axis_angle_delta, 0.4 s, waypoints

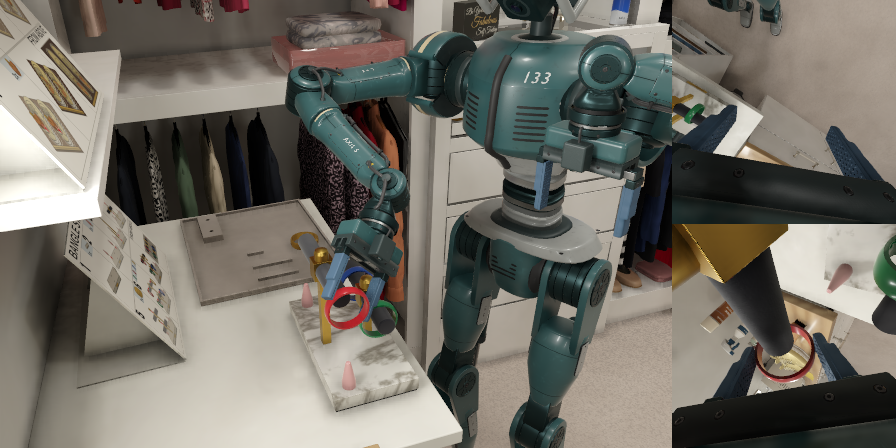R 555 45 189, 75 31 -58, -66 27 -71, 69. L 308 267 338, 0 0 -100, 0 100 0, 110. Base. Camera 1034 617 710, -56 -69 -46, -77 64 -4

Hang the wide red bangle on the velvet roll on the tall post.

right position: -0.8 -2.3 -0.1; gripper: 5.9
left position: 0.0 0.0 0.0
